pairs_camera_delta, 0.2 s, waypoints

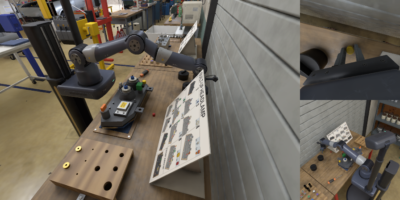R 295 -2 852, 20 74 64, 26 60 -76, 29. Base. Camera 1417, -3 -78 -63

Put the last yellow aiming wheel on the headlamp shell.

position x=+0 y=+0 z=+0 rotation rx=+0.0 ry=+0.0 rz=+0.0 grip=-29 | base forward=+0 left=+0 turn_left=+0.0
